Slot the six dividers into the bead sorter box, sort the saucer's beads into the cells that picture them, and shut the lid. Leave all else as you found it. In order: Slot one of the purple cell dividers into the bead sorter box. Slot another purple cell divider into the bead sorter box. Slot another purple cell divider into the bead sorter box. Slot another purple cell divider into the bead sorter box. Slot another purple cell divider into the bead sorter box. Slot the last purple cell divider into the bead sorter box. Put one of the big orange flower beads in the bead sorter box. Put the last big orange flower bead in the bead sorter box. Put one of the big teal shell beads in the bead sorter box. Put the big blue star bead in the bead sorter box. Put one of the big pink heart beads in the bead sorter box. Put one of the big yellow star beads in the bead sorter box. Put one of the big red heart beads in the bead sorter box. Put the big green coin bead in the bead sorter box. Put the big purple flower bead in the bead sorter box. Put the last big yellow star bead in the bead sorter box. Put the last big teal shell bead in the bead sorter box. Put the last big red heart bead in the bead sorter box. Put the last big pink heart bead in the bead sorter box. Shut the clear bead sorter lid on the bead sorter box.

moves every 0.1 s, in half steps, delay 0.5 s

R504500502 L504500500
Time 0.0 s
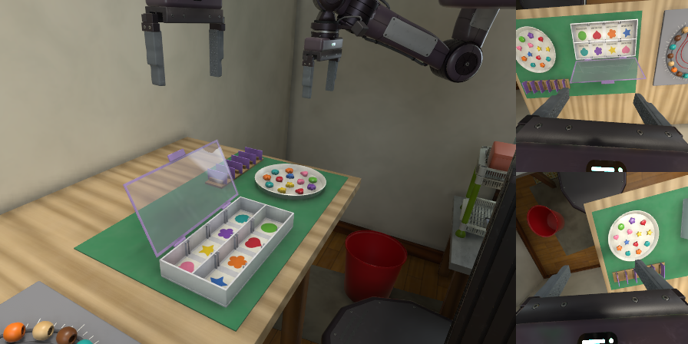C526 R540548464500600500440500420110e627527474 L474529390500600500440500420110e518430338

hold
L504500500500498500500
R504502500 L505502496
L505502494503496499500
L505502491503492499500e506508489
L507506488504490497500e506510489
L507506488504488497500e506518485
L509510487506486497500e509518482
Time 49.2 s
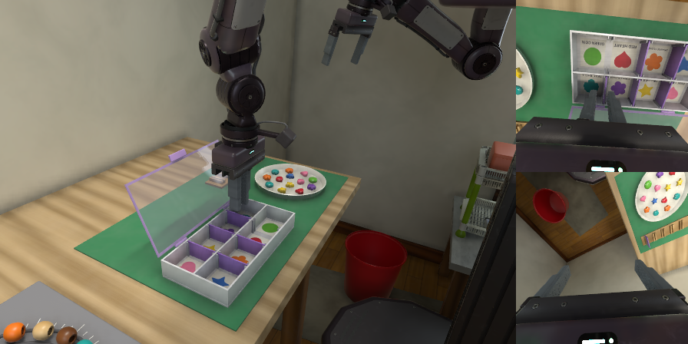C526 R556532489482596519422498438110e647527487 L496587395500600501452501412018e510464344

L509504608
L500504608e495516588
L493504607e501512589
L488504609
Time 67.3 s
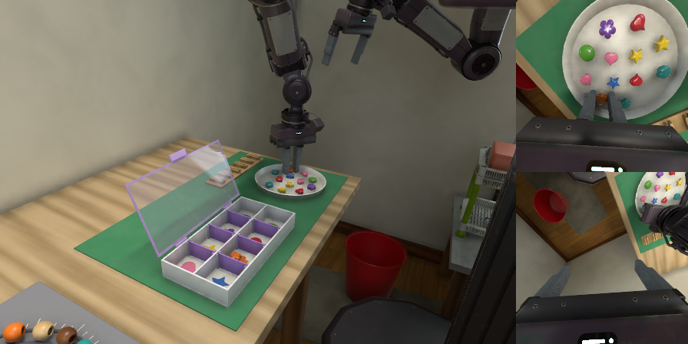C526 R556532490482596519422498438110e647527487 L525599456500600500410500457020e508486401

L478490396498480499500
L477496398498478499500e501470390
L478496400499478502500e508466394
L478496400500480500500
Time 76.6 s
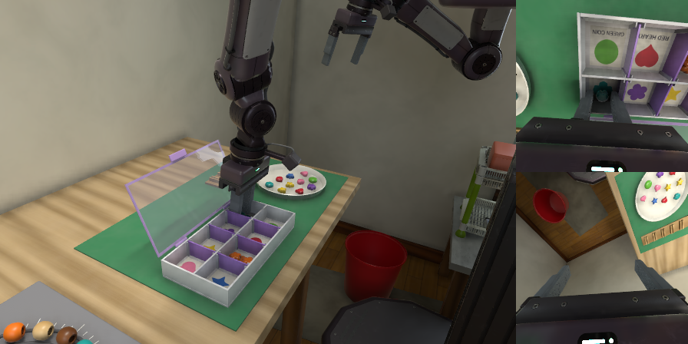C526 R556532490482596519422498438110e647527487 L495598399491599505452500412030e509471349

L563488578497488496500
L564510590497486494500
L561518591497484494500
L555524592498484495500e481536583
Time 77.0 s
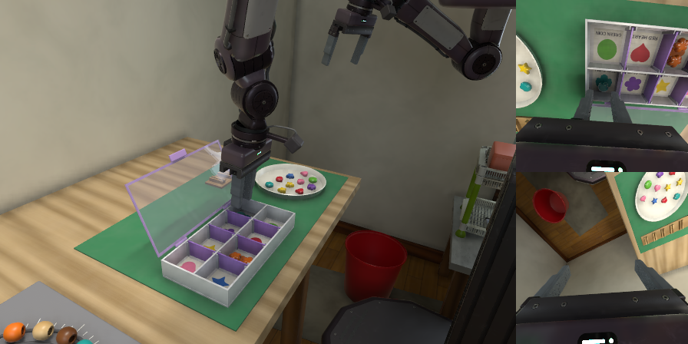C526 R556532490482596519422498438110e647527487 L495590400491599505452500412030e510466344

L554528591498486495500e489536589
L551528592498486495500
L547528590498486495500
L538524574497490496500
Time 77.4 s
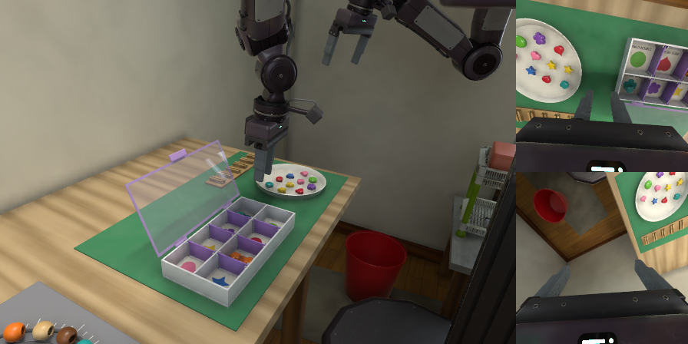C526 R556532490482596519422498438110e647527487 L507582415494600503459500409030e506469355

L529516552499492497500
L517508527
hold
L502500501
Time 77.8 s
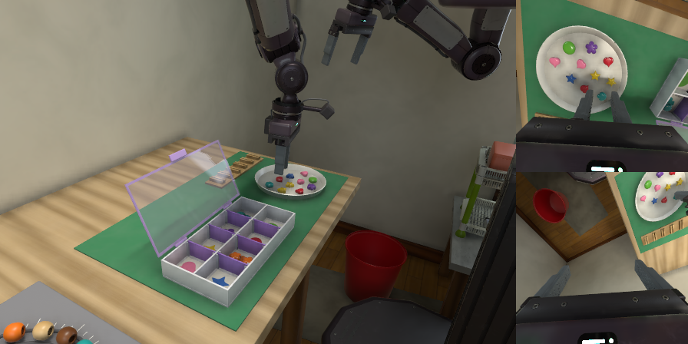C526 R556532490482596519422498438110e647527487 L518588436498600501470500405030e503479378

hold
hold
hold
hold
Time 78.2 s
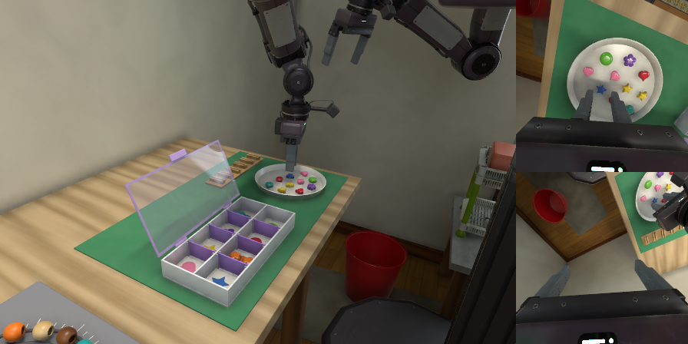C526 R556533490482597519422498438110e647527487 L524592447500600500476500403030e505485389

L501502503
hold
hold
hold
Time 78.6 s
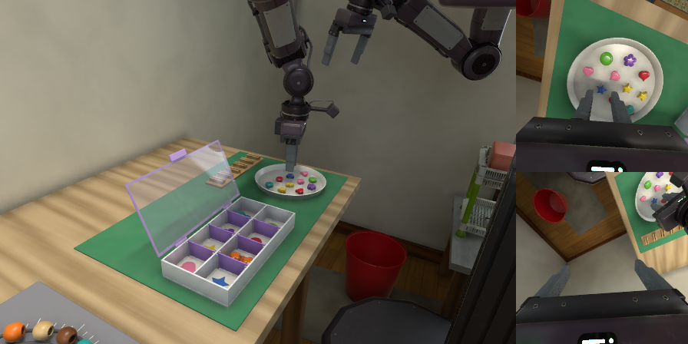C526 R556532490482596519422498438110e647527487 L524592448500600500476500403030e505485389

L504518500e507516479
L504534500e514530478
L504536497e511524483
L500524500
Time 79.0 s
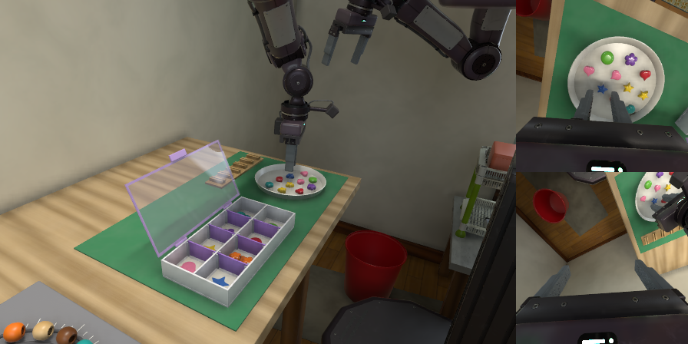C526 R556532490482596519422498438110e647527487 L524592448500600500476500403030e506485390

L502512501
hold
L504502500
L504502500500500500471
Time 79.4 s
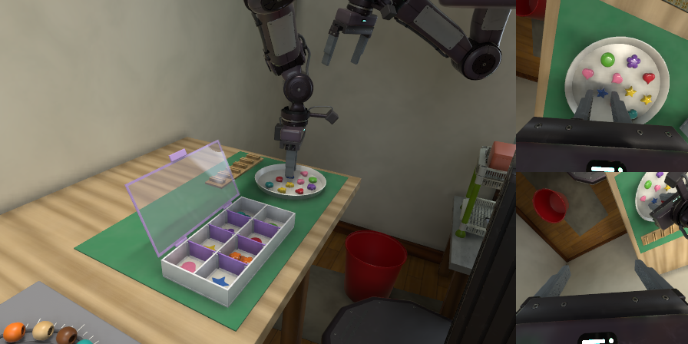C526 R556532490482596519422498438110e647527487 L524597448500600500476500403030e507488389

hold
hold
hold
hold
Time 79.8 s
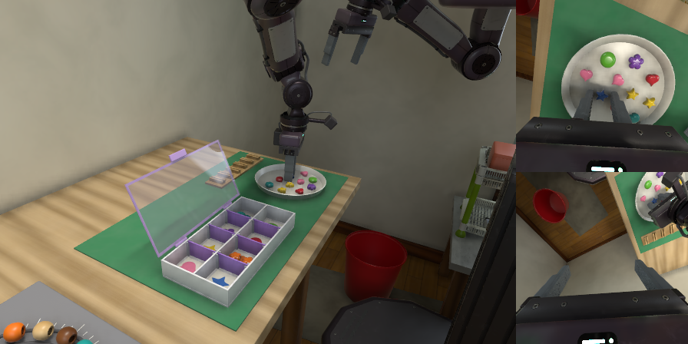C526 R556532490482596519422498438110e647527487 L524599448500600500476500403030e508490389

hold
hold
hold
L503474499
L499450493
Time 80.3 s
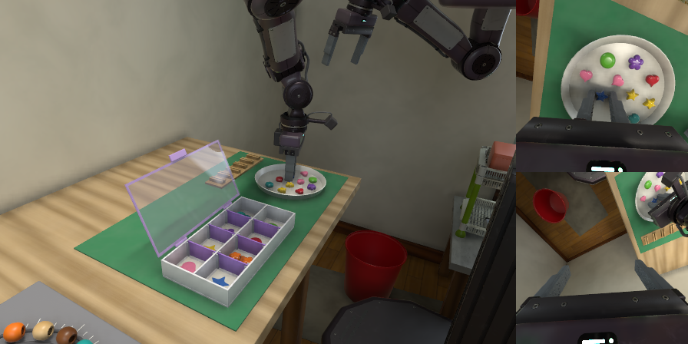C526 R556532490482596519422498438110e647527487 L524599448500600500476500403020e508490389

L488452462498502499500
L479466428498504499500
L473482409500506500500
L472492404500508500500e499458398
L472496404500508500500e506456402
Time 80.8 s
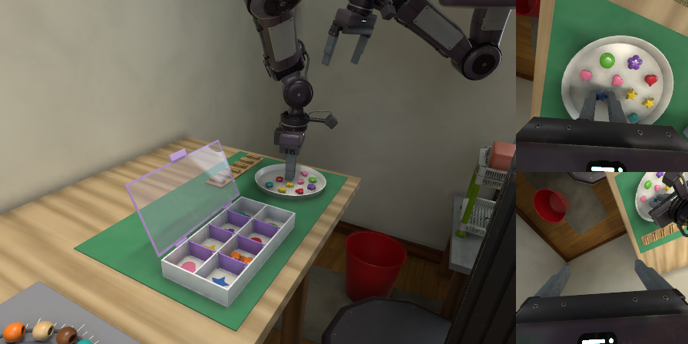C526 R556532490482596519422498438110e647527487 L524598448500600500476500403019e508489388

L470496407500508500500
L470496407498508499500
L469496405497508501500
L469496405499508502500
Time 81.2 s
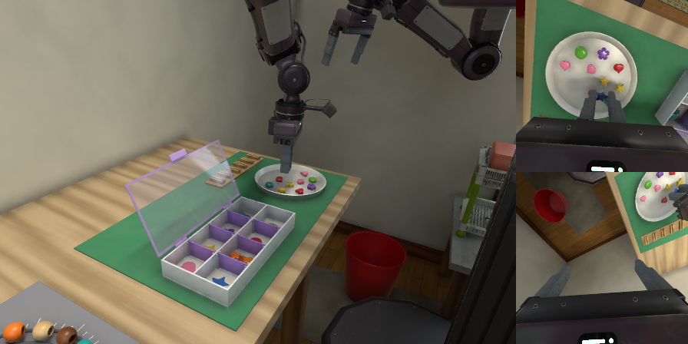C526 R556532490482597519422498438110e647527487 L519588434500600500473500404019e505483373

L469496405500506500500
L471496405500506500500
L471496405500508500500
L471496405500508500500
